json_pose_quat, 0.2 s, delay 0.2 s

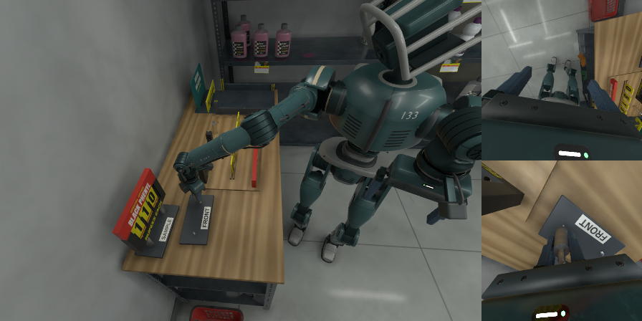R 461 -519 80, 0 -1 -100, 26 97 -1, 24. L 409 79 418, 0 0 -100, 0 -100 0, 110. Base. Camera 772 -80 863, -54 -36 -76, -50 87 -5
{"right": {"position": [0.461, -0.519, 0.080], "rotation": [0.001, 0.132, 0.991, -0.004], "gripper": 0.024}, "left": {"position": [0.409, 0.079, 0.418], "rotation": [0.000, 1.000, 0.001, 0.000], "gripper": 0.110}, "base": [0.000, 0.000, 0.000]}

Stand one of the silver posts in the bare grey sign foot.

{"right": {"position": [0.459, -0.516, 0.075], "gripper": 0.000}, "left": {"position": [0.409, 0.079, 0.419]}}
